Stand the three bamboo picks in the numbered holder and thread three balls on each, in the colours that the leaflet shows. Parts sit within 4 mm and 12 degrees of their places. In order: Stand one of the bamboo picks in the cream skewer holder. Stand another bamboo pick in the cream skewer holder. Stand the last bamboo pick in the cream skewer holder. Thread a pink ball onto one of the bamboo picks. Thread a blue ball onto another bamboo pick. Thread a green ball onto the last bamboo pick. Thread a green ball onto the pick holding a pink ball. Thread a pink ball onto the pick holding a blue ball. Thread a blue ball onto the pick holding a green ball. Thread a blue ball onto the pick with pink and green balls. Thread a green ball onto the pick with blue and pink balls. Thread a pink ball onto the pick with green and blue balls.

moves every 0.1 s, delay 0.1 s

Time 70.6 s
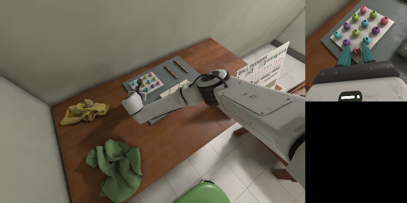C560 R480659365508565575599500490034e550580313 E470560

R500500500500500500497
hold
R500500499500500500497
hold
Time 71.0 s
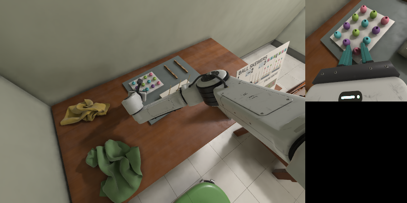C560 R480659365508565575599500490026e550580313 E470560

R501499500500500500497
hold
R500500500500500500497
hold
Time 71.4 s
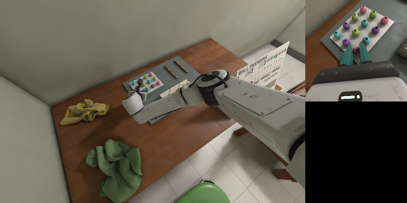C560 R480659365508565575599500490024e550580313 E470560

R500497500
R500486500
R502473500
R509461498e520481513
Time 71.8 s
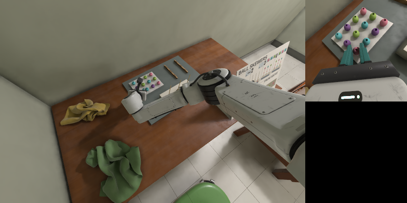C560 R480655365508566575600500490023e551579314 E470560

R518455496e528477514
R527456494500501500500
R534460493500502500500
R540465491500503500500
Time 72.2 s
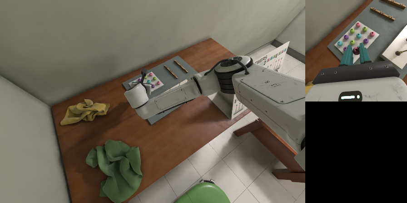C560 R489638363508566575599500489023e562571319 E470560

R544469490500504500500
R547473490500504499500
R547478489500504499500
R544484490
